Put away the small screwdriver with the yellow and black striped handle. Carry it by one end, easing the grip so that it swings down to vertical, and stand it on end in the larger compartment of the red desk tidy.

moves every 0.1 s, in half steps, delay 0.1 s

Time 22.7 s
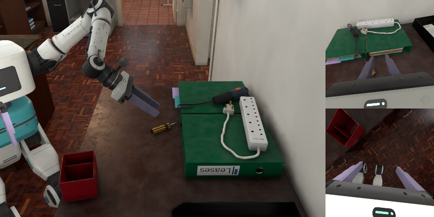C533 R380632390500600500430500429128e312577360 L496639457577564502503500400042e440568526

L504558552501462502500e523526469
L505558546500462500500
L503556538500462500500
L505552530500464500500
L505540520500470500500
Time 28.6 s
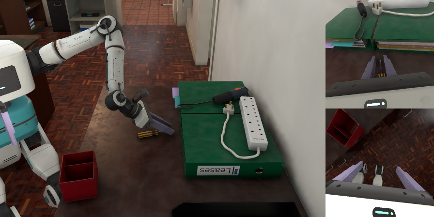C533 R380632390500600500430500429128e312577360 L509671470574564520525500403030e450583516

L501504502
hold
hold
hold
hold
L496488500501506502500
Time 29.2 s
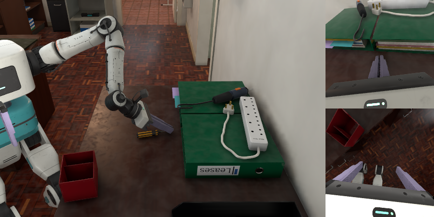C533 R380632390500600500430500429128e312577360 L509671470575564519525500403004e450583516

L489468497501516502500
L481440488498526501500
L473424479500532500500
L467418469500536500500
L463418459500536500500
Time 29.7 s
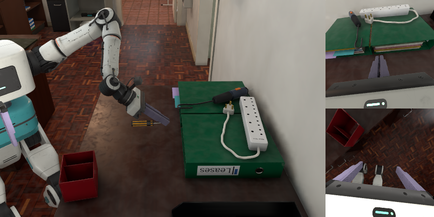C533 R380632390500600500430500429128e312577360 L504658466577564503503500400004e446578528

L459420453501536502500
L457424449501536502500
L455426446500536500500
L455426446500536500500
L455426446500536500500
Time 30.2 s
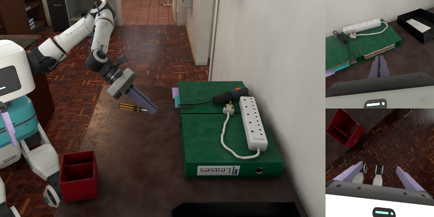C533 R380632390500600500430500429128e312577360 L493636453573564477469501405004e439573540

L455426446500536500500
L456430447500536500500
L456432452500534500500
L464444461498528501500
L475460471498522501500
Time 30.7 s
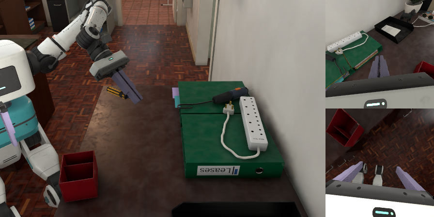C533 R380632390500600500430500429128e312577360 L480617439561564455440501420004e434569544

L489480486500512500500
hold
L500502500
L500502500
hold
